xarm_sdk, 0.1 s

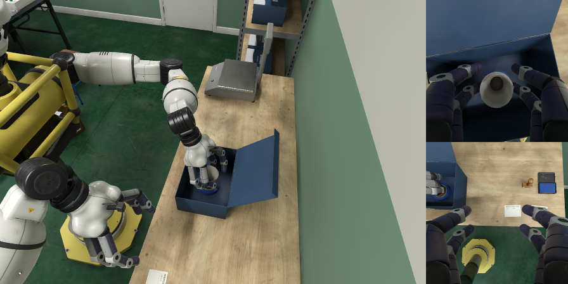R 646 -298 270, 45 3 -89, 6 -100 0, 132, tips 29 -79 234, 29 79 235, -29 79 235, -29 -79 235. L 834 61 106, 41 -7 -91, -19 -98 0, 72, tips 29 49 234, 29 -49 234, -29 -49 235, -29 48 235. Camera 916 -504 1061, -10 62 -78, 98 21 4
right.set_servo_cartesian([646.1, -298.1, 270.0, -179.9, -26.9, 3.3])
right.set_gripper_position(557)
right.move_thumb(29.4, -79.1, 234.3)
right.move_index(29.5, 78.6, 234.7)
right.move_middle(-29.5, 78.6, 234.6)
right.move_ring(-29.5, -79.0, 234.6)
left.set_servo_cartesian([834.0, 60.5, 105.7, -179.7, -24.9, -10.8])
left.set_gripper_position(305)
left.move_thumb(29.5, 49.1, 234.5)
left.move_index(29.5, -48.9, 234.1)
left.move_middle(-29.5, -49.2, 234.6)
left.move_ring(-29.5, 48.5, 234.7)

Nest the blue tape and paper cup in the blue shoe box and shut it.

right.move_thumb(29.4, -79.5, 234.2)
right.move_index(29.5, 79.0, 234.7)
right.move_ring(-29.5, -78.9, 234.6)
left.set_servo_cartesian([833.8, 60.6, 106.9, -179.7, -24.9, -10.8])
left.set_gripper_position(395)
left.move_thumb(29.5, 63.1, 234.5)
left.move_index(29.5, -63.9, 235.1)
left.move_middle(-29.5, -62.2, 234.5)
left.move_ring(-29.5, 61.5, 234.7)
